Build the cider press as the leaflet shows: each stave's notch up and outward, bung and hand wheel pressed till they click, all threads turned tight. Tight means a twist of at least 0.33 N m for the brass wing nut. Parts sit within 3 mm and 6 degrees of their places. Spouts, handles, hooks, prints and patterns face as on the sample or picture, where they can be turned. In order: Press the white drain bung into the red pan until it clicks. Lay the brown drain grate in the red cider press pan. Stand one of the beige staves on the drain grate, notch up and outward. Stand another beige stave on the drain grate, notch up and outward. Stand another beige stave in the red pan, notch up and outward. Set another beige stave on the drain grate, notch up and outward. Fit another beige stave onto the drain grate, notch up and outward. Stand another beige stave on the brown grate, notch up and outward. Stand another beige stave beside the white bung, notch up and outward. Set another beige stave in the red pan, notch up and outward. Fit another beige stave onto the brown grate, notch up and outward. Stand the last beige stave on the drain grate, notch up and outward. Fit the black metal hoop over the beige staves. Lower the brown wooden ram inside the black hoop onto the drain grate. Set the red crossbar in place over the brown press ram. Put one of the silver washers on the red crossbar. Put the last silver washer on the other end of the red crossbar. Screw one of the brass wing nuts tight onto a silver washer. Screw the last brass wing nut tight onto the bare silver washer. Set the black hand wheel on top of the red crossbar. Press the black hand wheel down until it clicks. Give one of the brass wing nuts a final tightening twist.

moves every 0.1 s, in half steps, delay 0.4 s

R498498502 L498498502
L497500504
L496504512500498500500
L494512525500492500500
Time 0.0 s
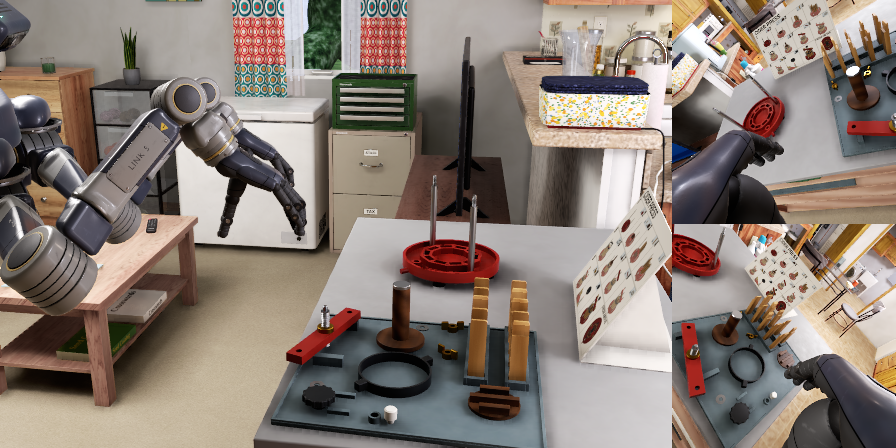C519 R474599533500600500597500522096t515488623i521606624m504606625r487607622l472604602e411593477 L464612632500600500403500478096t515512623i521394624m504394625r487393622l472396602e396610589

L494518544500488500500e511524522
L490526559500484500500e514532530
L486534575500480498500e513542538
L480540588502476498500e513550548
L470544601504472501500e512556556
L460550612502470500500e507560564
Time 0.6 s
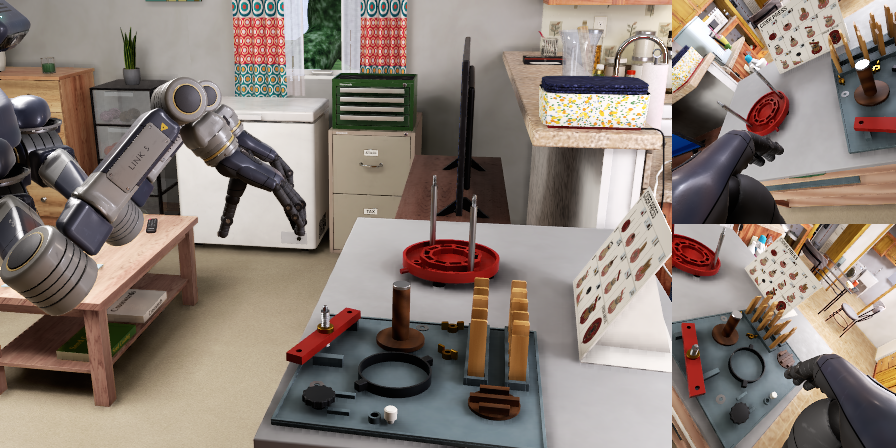C519 R474599533500600500597500522096t515488623i521606624m504606625r487607622l472604602e411593477 L463614635500600500403500474096t515512623i521394624m504394625r487393622l472396602e397613592

L449552620502466498500e500564571
L434552628504464499500e491568576
L417554630506462499500e481572578
L403552628506460499500e469572578
R496498501 L388550622508460499500e459570579
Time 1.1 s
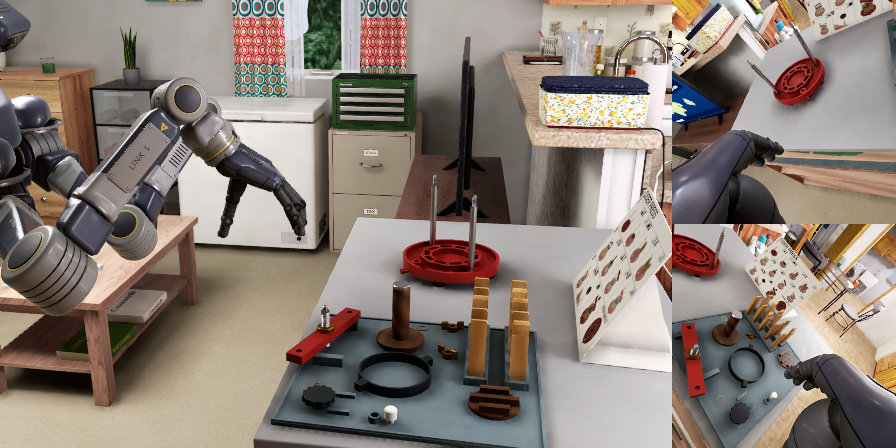C519 R474599533500600500597500522096t515488623i521606624m504606625r487607622l472604602e411593477 L458624658500600502411501454096t515512623i521394624m504394625r487393622l472396602e400626605

L375544614508462499500e447568577
L377534598506466499500e441558575
L391518576504474499500e444546571
L403512555502480498500e445536563
L412512540500484498500e442532553
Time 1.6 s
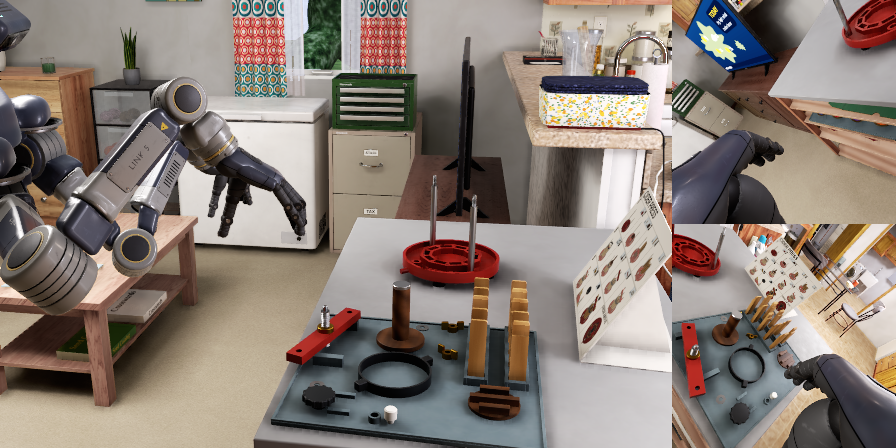C519 R474599533500600500597500522096t515488623i521606624m504606625r487607622l472604602e411594477 L434640696499600507436505423096t515512623i521394624m504394625r487393622l472396602e393646626

L413514528498486498500e440528542
L415516516496486499500e439524532
L418518507494488499500e438522522
L423520499492490499500e440518514
L428520492492492499500e443516504
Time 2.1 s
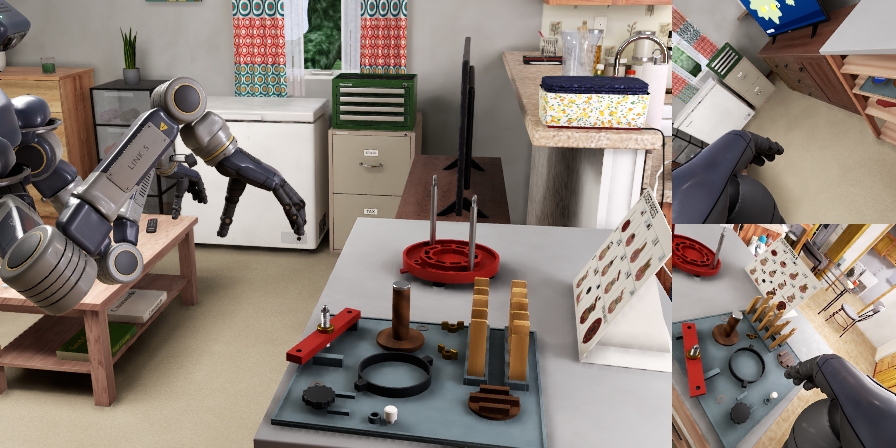C519 R474599533500600500597500522096t515488623i521606624m504606625r487607622l472604602e411594477 L405646715499599510456509411096t515512623i521394624m504394625r487393622l472396602e378658644

L435520485492492499500e448514497
L444520480490492499500e455512492
L451518477490494501500e461508491
L457516476490496499500e465506487
L465514477490496499500e472504486
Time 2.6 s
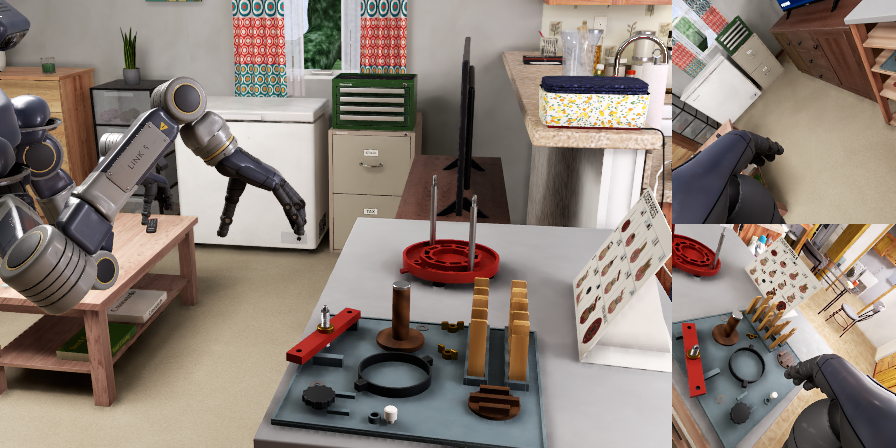C519 R474599533500600500597500522096t515488623i521606624m504606625r487607622l472604602e411593477 L384651717499600504466504406096t515512623i521394624m504394625r487393622l472396602e361664650

L471512480492496499500e478504487
L476510483494496497500e484502486
L482508485494498497500e487502490
L489504488496498499500
L493502493
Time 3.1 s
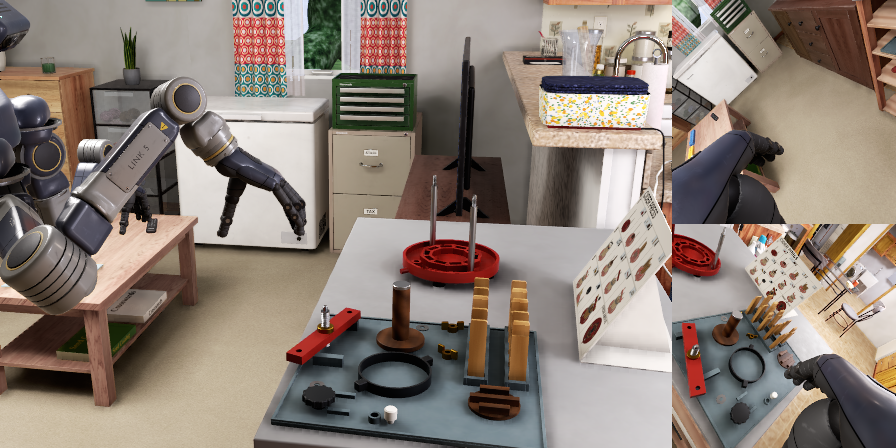C519 R474599533500600500597500522096t515488623i521606624m504606625r487607622l472604602e411593477 L372656710500600495471496404096t515512623i521394624m504394625r487393622l472396602e350666646

L496500497498500500500
L498500502
hold
hold
hold
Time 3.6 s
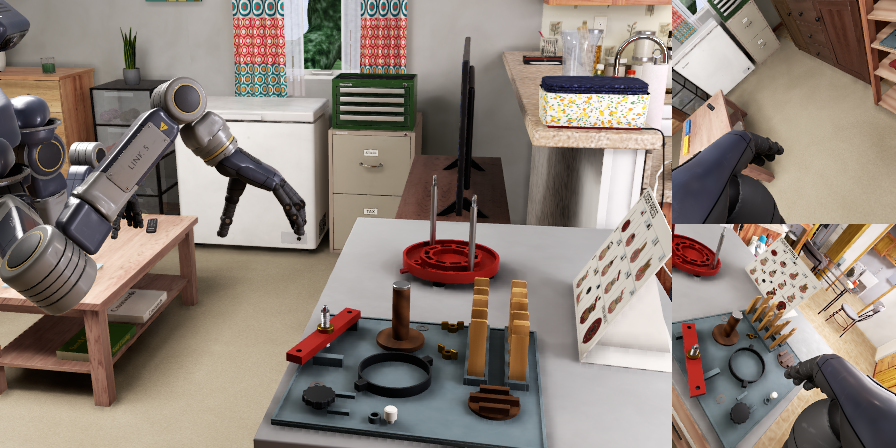C519 R474599533500600500597500522096t515488623i521606624m504606625r487607622l472604602e411594477 L368658706502600492473492404096t515512623i521394624m504394625r487393622l472396602e347667643

hold
hold
L496500499
hold
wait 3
Ri501500500r500492501l500499501
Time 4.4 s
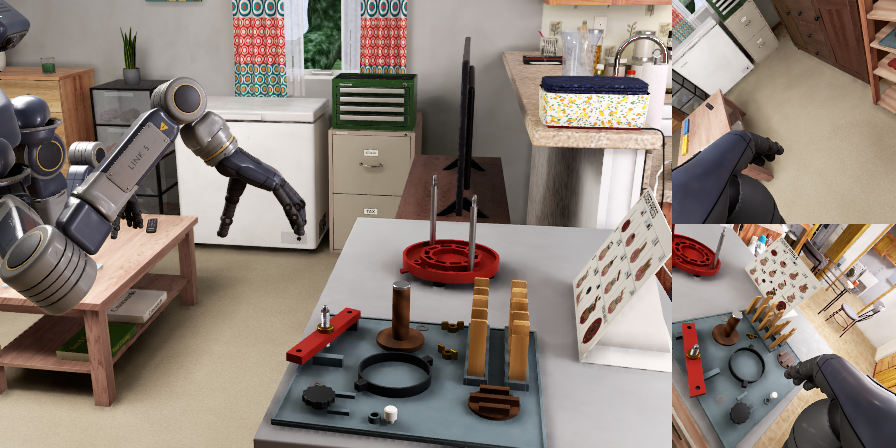C519 R474599533500600500597500522096t515488623i521606624m504606625r487607622l472604602e411594477 L368658706502600491473492404096t515512623i521394624m504394625r487393622l472396602e347667644

Ri502500500m501500500r500462496l502480507
Rm502500500r502437471l505448498
Rm502500500r502446450l507437471
Ri501500500r502473451l505458452
Rr501495472
Rl500500482
hold
R498498500500504500500t500508501i500489501m500492500r500500499l501501498
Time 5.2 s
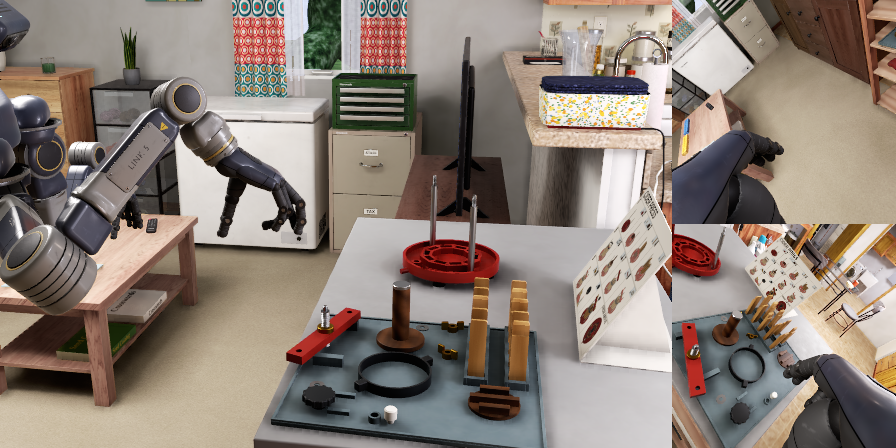C519 R474599533500600500597500522096t515488623i523605624m505606625r488553607l475566607e411594477 L368658706502600491473492404096t515512623i521394624m504394625r487393622l472396602e347667644

R498498500500510500500t500512501i500485501m500488500
R498498502500518500500t500512501i500487500m500488500
R498500502500528498500t500512500i500489500m500488500
R496500499500534500500t500513500i500488500m500488500
R496498497500536500500t500513500i500488500m500488500e503468505
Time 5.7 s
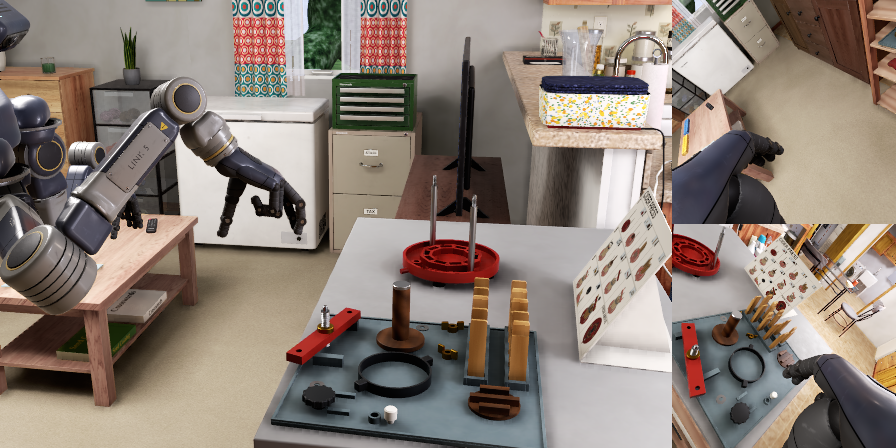C519 R474599533500600500598500522096t515488623i524605624m506606625r490540567l478538561e411593477 L368658706502600491473492404096t515512623i521394624m504394625r487393622l472396602e347667644

R493502495500536500500t500512500i500488500m500488500e490452497
R486508486500538500500t500511500i500495500m500488500e476448487
R480514473500538500500t500509500i500495500m500493500e470458484
R473520464500536500500t500502500i500496500m500495500e468472483
R467524459500536500500t500503500m500497500e468484483
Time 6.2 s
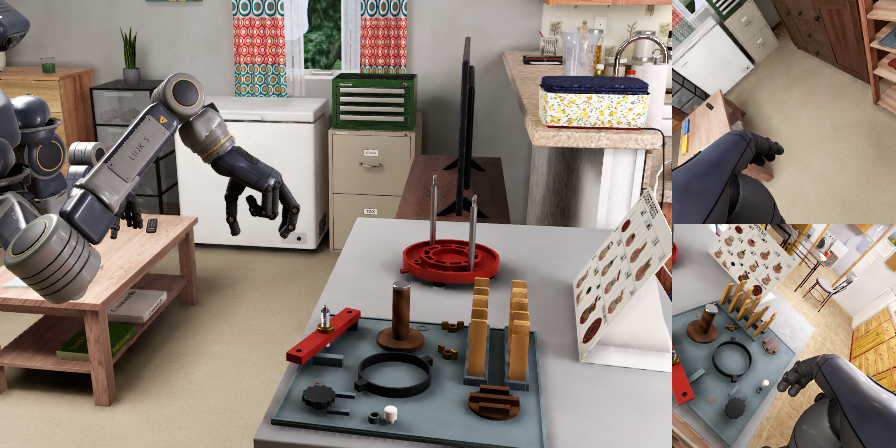C519 R474599533500600501600500495057t515510624i524580625m506584625r490540566l479539560e412589478 L368658706502600491473492404096t515512623i521394624m504394625r487393622l472396602e347667644

R465524459500536500500t500503499m500497499r500500499l500500499e470492484
R467524459500536500500t501513498i499494499m500493498r500500497l500500498e476498487
R468524457500538500500t500502500i500499500m500498500r500501500l500499500e472492486
R468526457500538500500t500498501i500501500m500501501r500500501l500500501e471490488
R466526457498536500500l500500501
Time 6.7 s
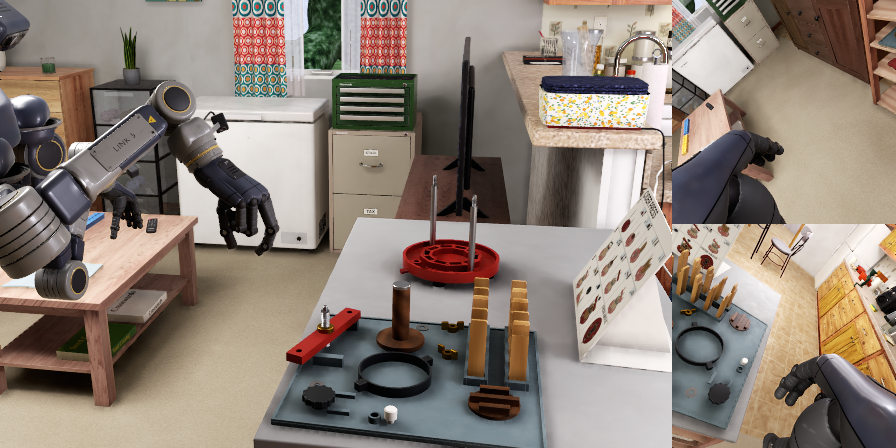C519 R468603525500600501592500461036t515520624i524571625m506572625r490540566l479539560e404579473 L368658706502600491473492404096t515512623i521394624m504394625r487393622l472396602e347667644

R466524457498536500500e475494490 L498498502
R466524457500536502500e473490490
R468524457500536502500e475494490
R467526459500536500500e475492492
R468526457500536500500e475496492
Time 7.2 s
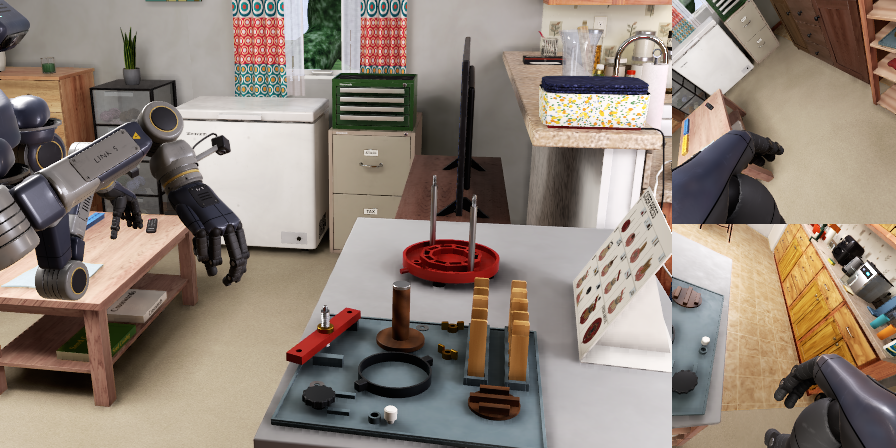C519 R460611514501600500573500432031t515524624i523570625m506570625r490540566l479539560e396578469 L368658706502600491473492404096t515512623i521394624m504394625r487393622l472396602e347667644

R466524457500536500500e473496492
R465524459500538500500e477494495
R465524459500538500500e476490497
R468526457500536500500e474492496
R468526457500536500500e477502495
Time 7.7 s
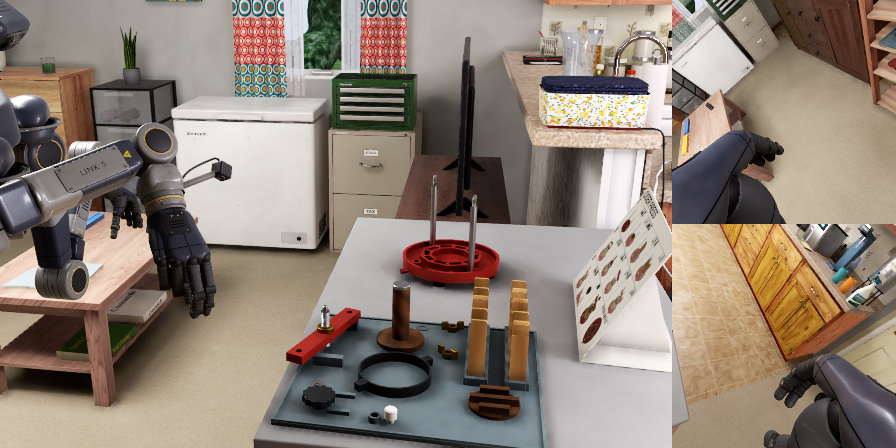C519 R451618502500600500545500411032t515523625i523571625m506571625r490540566l478539560e388577467 L368658706502600491473492404096t515512623i521394624m504394625r487393622l472396602e347667644

R466524457500536502500e477498495
R466524457500536502500e478496497
R468524457500536500500e478492499
R467526459500538500500e478498497
R465524459498538500500e482504498
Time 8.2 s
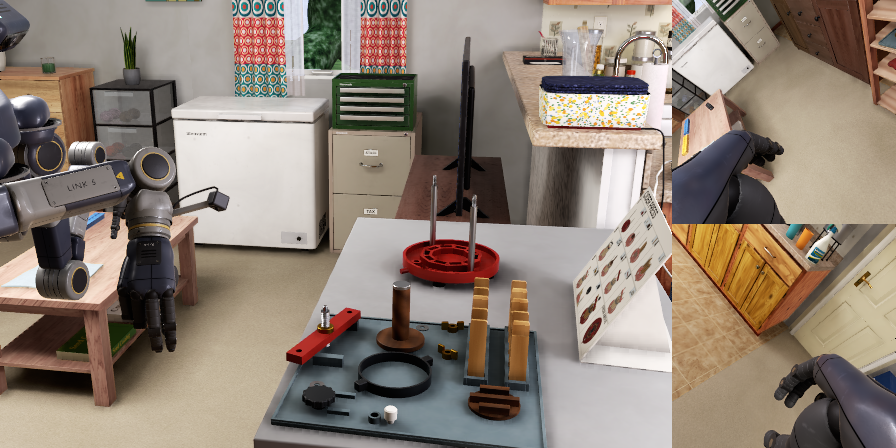C519 R443625491501600500515500401033t515523625i523571625m506571625r490540566l478539560e381576465 L368658706502600491473492404096t515512623i521394624m504394625r487393622l472396602e347667644

R466524457498536500500e478500497
R468532457500536500500e480492499
R467544459500536500500e486496500
R474562468500528500500e496492501
R485578480500516500500e514494504
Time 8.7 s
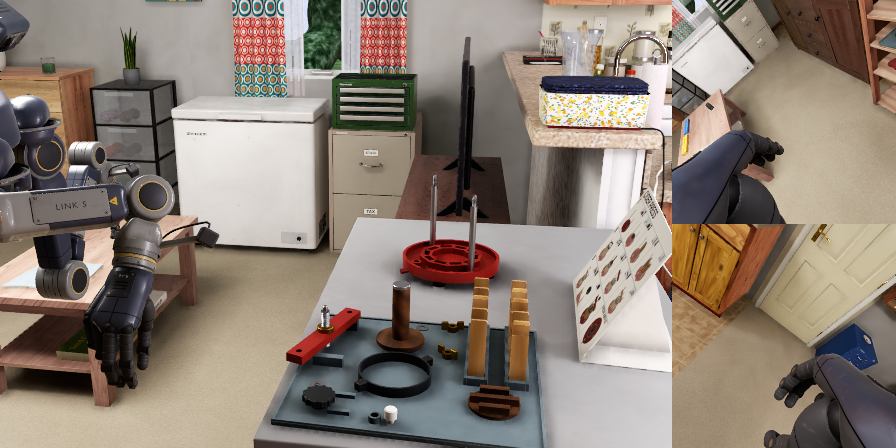C519 R434632478500600500477500403033t515523625i523571625m506571625r490540566l478539560e374575464 L368658706502600491473492404096t515512623i521394624m504394625r487393622l472396602e347667644

R493576491500508500500e520504501
R496556499e516514498
R496532501
R498512502
hold
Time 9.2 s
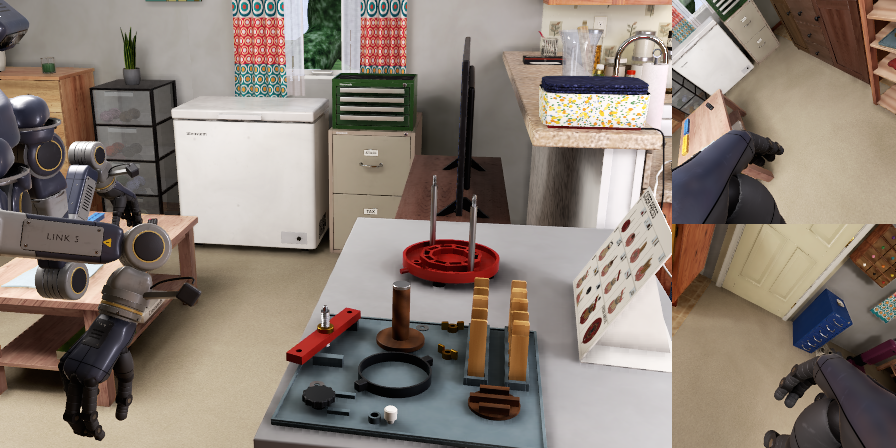C519 R427647469500600500451500413033t515523625i523571625m506571625r490540566l478539560e372574464 L368658706502600491473492404096t515512623i521394624m504394625r487393622l472396602e347667644

R498498502
hold
hold
hold
R496496501
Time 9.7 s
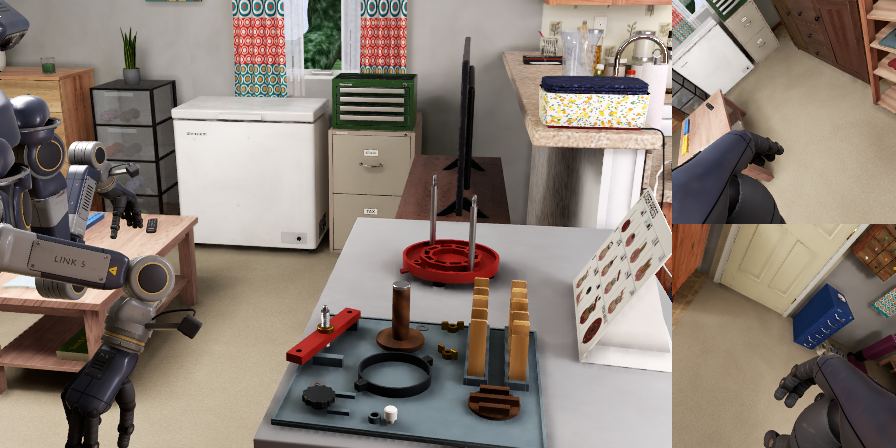C519 R427656468500600500450500413033t515523625i523571625m506571625r490540566l478539560e375576464 L368658706502600491473492404096t515512623i521394624m504394625r487393622l472396602e347667644

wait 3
B502500501
B509500503
B519500507
B530501511
B539501515
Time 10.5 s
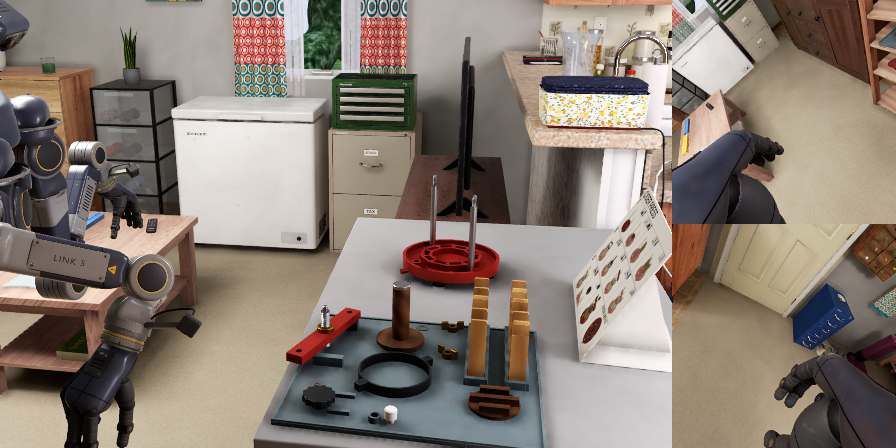C519 R426656468500600500450500413033t515523625i523571625m506571625r490540566l478539560e374576464 L368658706502600491473492404096t515512623i521394624m504394625r487393622l472396602e347667644

B547501518
B553501520
B558502522
B561502523
B562502523
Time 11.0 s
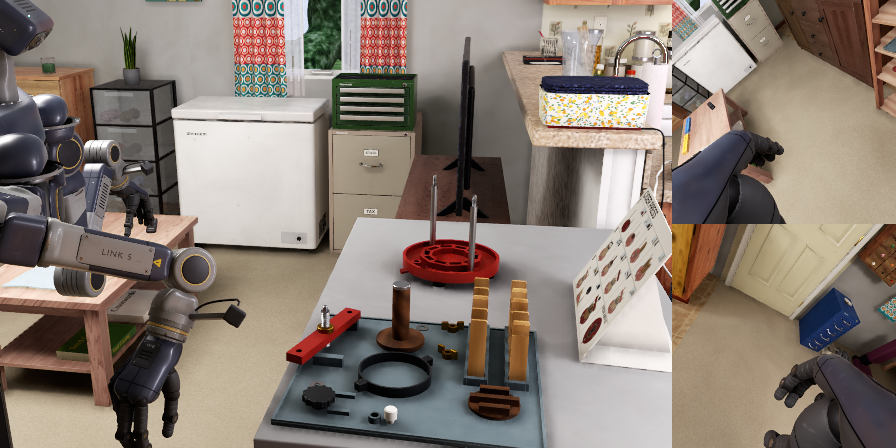C519 R445656476500600500454501411033t515523625i523571625m506571625r490540566l478539560e390576468 L377658711502600491477492403096t515512623i521394624m504394625r487393622l472396602e357667647

B561502523
B560502523
B556502522
B551502519
B544501517
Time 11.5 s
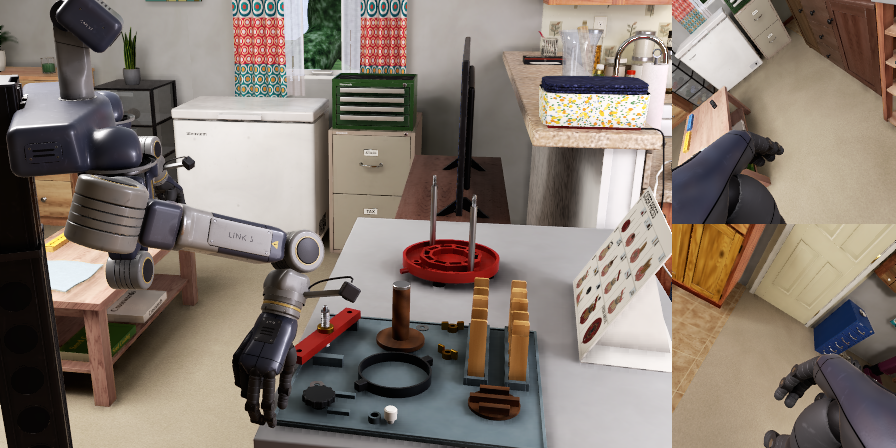C519 R485656494500600500461500408033t515523625i523571625m506571625r490540566l478539560e430576482 L398658723503600491485492401096t515512623i521394624m504394625r487393622l472396602e382667657

B537501514
B527501510
B517500506
B507500503
hold
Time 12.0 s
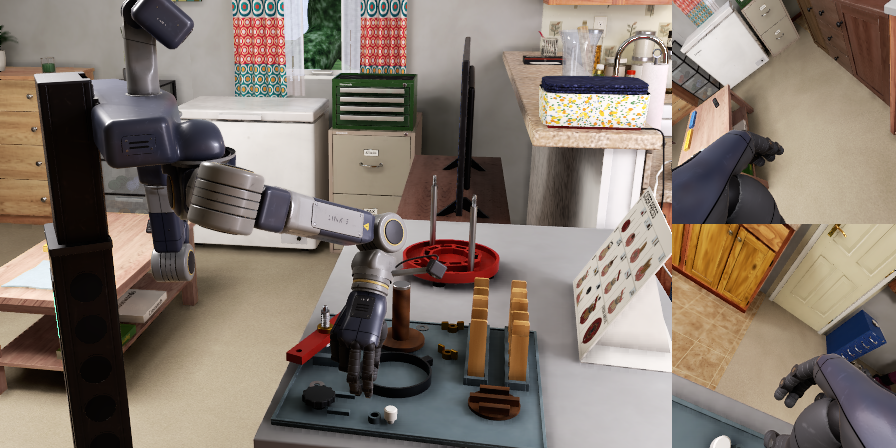C519 R519656514500600500468500405033t515523625i523571625m506571625r490540566l478539560e465576498 L414658735503600491492492401096t515512623i521394624m504394625r487393622l472396602e404667669

hold
hold
hold
R505516504
R504532506
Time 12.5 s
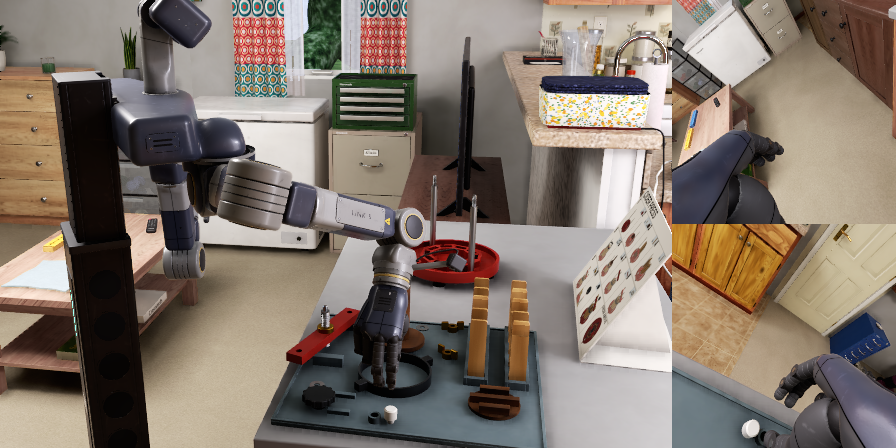C519 R525656518500600500470500405033t515523625i523571625m506571625r490540566l478539560e475576502 L417658738504600491494492401096t515512623i521394624m504394625r487393622l472396602e410667673

R502536505500498500500
R502530505
R501516503
R499504502
hold
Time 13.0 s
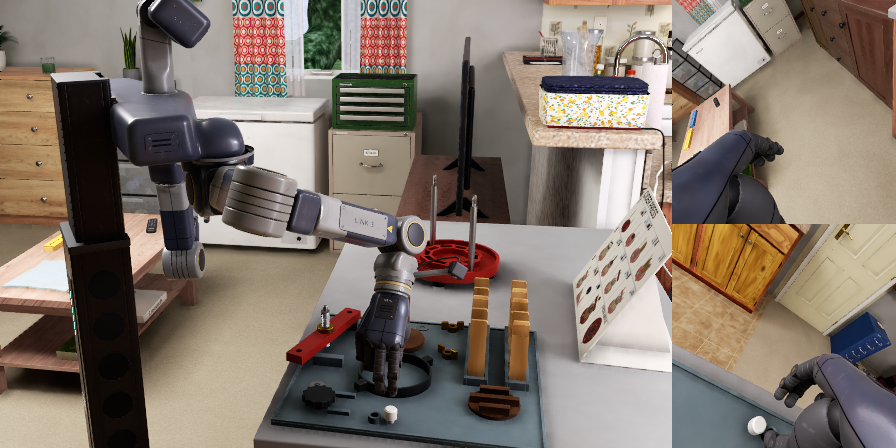C519 R526659519500600500470500405033t515523625i523571625m506571625r490540566l478539560e477578503 L417658738503600491494492401096t515512623i521394624m504394625r487393622l472396602e410667673

hold
R496508500
R496520500
R496528500
R496528500e511512504
R496524499
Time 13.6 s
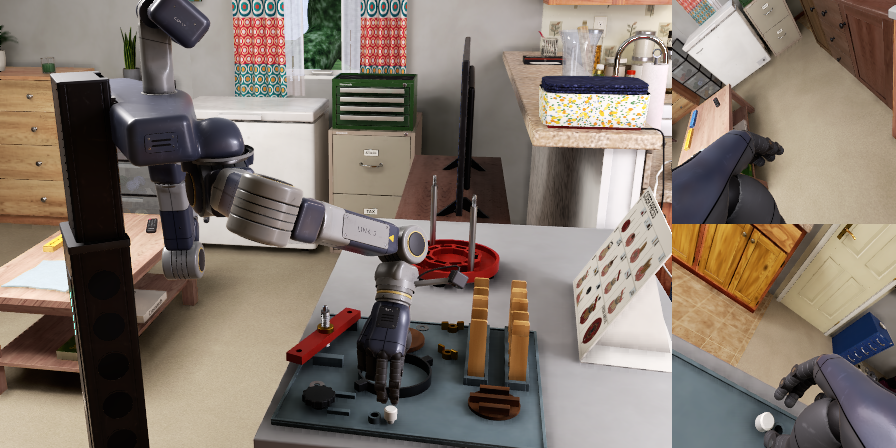C519 R527664519500600500471500404033t515523625i523571625m506571625r490540566l478539560e479581503 L417658738504600491494492401096t515512623i521394624m504394625r487393622l472396602e410667673

R496520499t500506500i500496500m500496500
R496514500t500507500i500495500m500495500
R497510501m500495500
Rt500505500i500495500m500495500
Rt500505500i500495500m500495500
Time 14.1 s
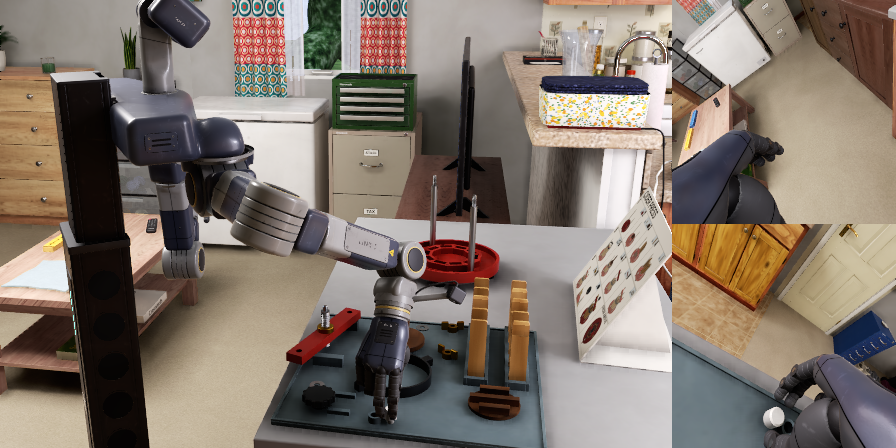C519 R526670519500600500471500404033t515523625i523571625m506571625r490540566l478539560e480585503 L417658738504600491494492401096t515512623i521394624m504394625r487393622l472396602e410667672

Rt500505500i500495500m500495500
Rt500500499i500497500m500494500
Rt500508497i500497499m500497498r500500499l500500499
Rt501517494i499494497m500494496r500500497l501500497
R498496499i499494498
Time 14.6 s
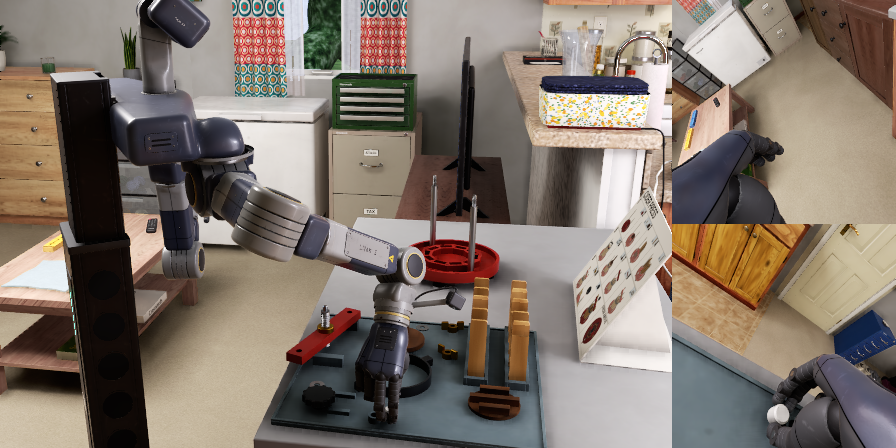C519 R526673519500600500471500404017t515531625i524563626m506563626r490540566l478539560e481587503 L417658738504600491494492401096t515512623i521394624m504394625r487393622l472396602e410667672

R498482499r500500497
R497466501i499493498m500493497r500500497l501500497
R497462501 L496500500
R498466499i499492497r500500497
R498480499t501515495m500492497r500500497l500500498
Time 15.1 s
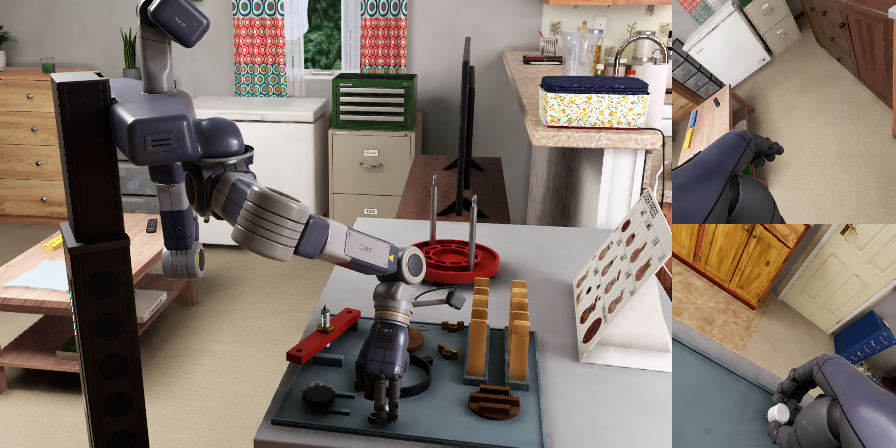C519 R526672519500600500471500404014t515533624i524562625m506562625r490540564l479539557e481587503 L417658738504600491494492401096t515512623i521394624m504394625r487393622l472396602e410667672

R497492501t502516495l500500498
Ri498492498r500501498l500501498
Rt502517495r500501498
Rt502517494m499491496l500501499
Ri498491497r500501499l500501499e493526495
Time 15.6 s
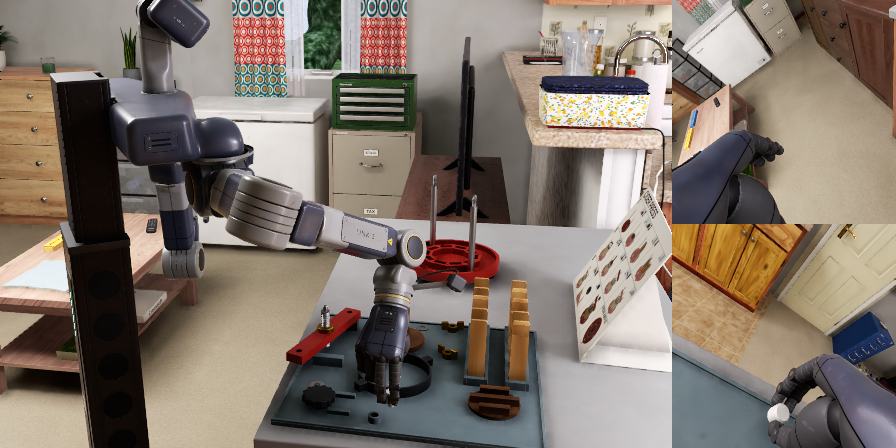C519 R526665519500600500471500404013t515533624i524562625m507562625r490539559l479539554e479582503 L417658738504600491494492401096t515512623i521394624m504394625r487393622l472396602e410667672

Rt502518494e483558489
R498500499500500500500i498490496r499501499l500501499e478572490 Le501500503
Rr499501499e481576495
Rt502519493r499501499e481574499
Rm500491496r500502499e483574505
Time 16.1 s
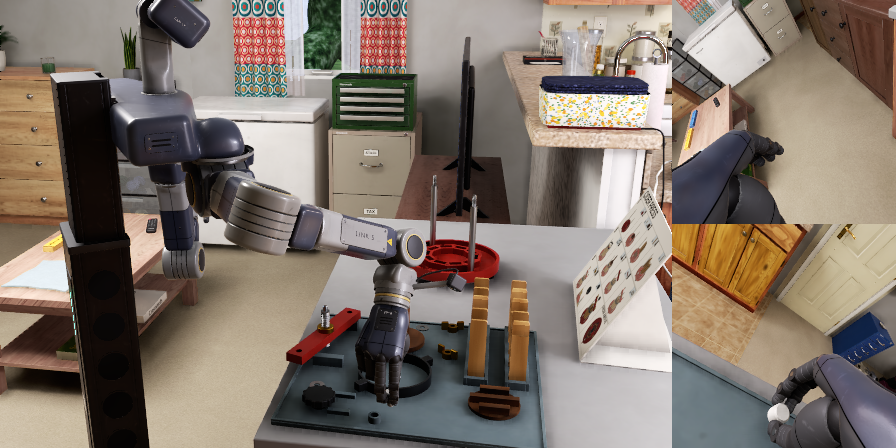C519 R526665519500600500471500404013t516534624i524562625m506562625r490541557l479541552e478584502 L417658738504600491494492401096t515512623i521394624m504394625r487393622l472396602e410667673

Re483568506
Re489548507
R497498501
hold
hold
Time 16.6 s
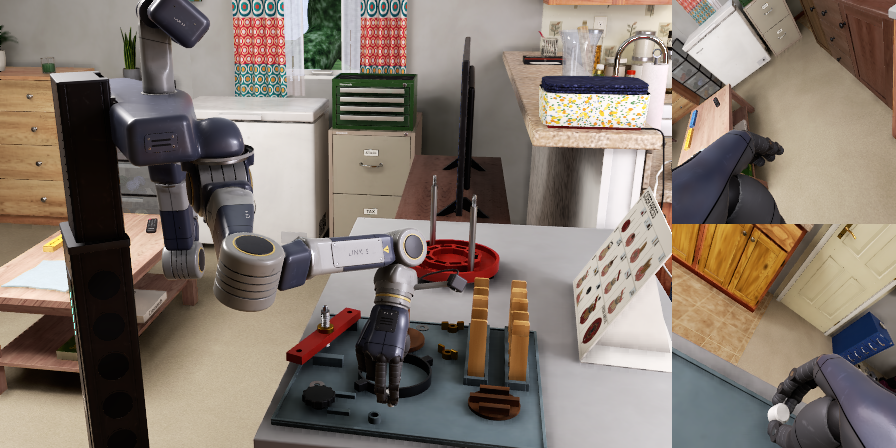C519 R526665519500600500471500404013t516534624i523562625m506562625r490542556l478542551e472604501 L417658738504600491494492401096t515512623i521394624m504394625r487393622l472396602e410667673

hold
R499480504500494500500e502474494
R499460508500486500500e505448491
R501450520500476500500e510424491
R502450535500468500500e515414495
R504454546500466500500e522416504
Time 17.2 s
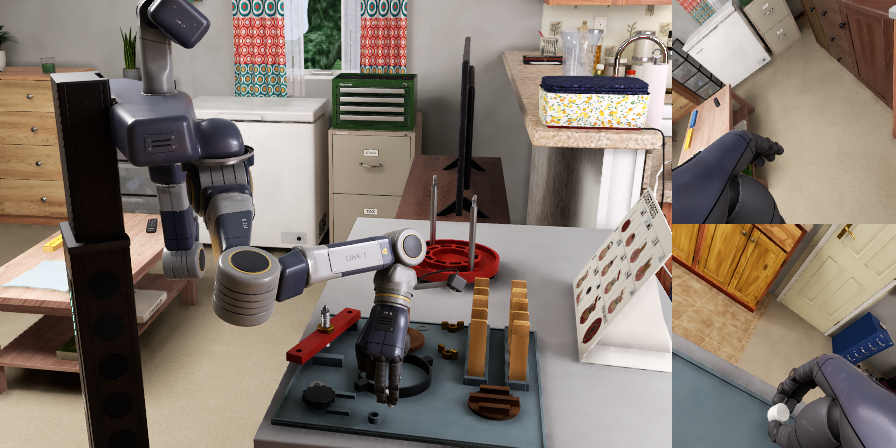C519 R526665519500600500471500404013t516534624i523562625m506562625r490543556l478542551e471610502 L417658738504600491494492401096t515512623i521394624m504394625r487393622l472396602e411667673

R507462556500464500500e528420510
R508470560500464500500e534422519
R508478560500464500500e532426523
R509480563502464501500e531440524
R507482567502464501500e532464523
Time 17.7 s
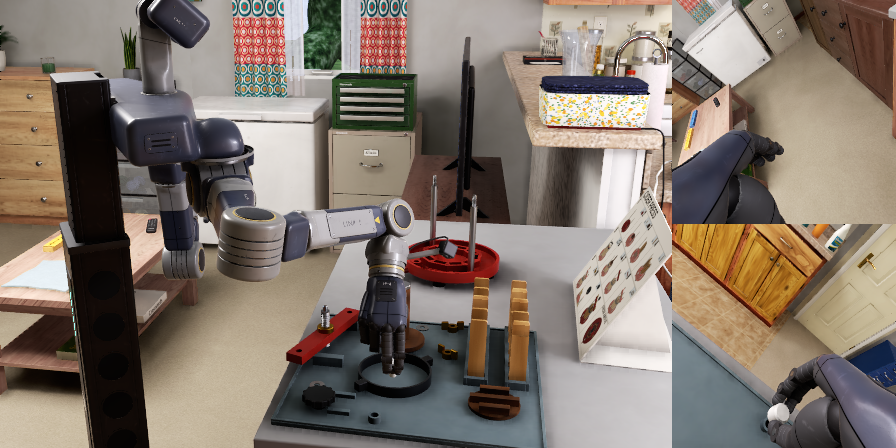C519 R527653526500600500493500400013t516534624i523562625m506562625r490543556l478542551e475591500 L417658738504600491494492401096t515512623i521394624m504394625r487393622l472396602e410667673

R507484567501464498500e533484521
R509486567501464498500e534506517
R510484565500464500500e534510517
R510484565500462500500e534504519
R509484567500462500500e535504521
